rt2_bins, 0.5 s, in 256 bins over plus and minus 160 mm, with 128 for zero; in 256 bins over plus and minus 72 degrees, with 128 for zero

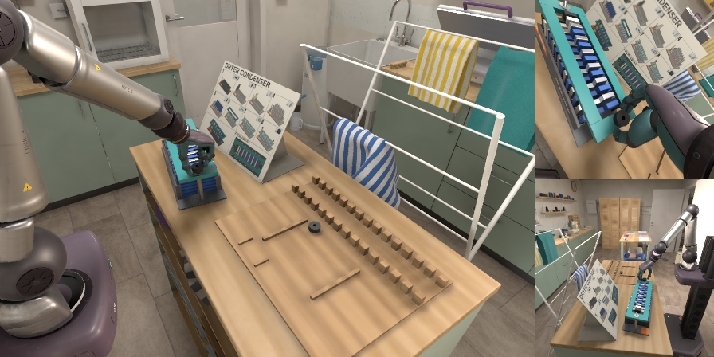R 413 285 129, -1 -1 -100, 85 53 -2, 40, tips 15 19 124, 23 74 126, 7 74 126, -10 41 66, -22 39 59. Base. Camera 257 -480 639, 35 72 -59, 90 -44 0

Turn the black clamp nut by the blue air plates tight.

0 129 128 128 129 128 183 150 128 128 128 128 128 128 128 128 128 128 128 128 128 128 128 128 128 128
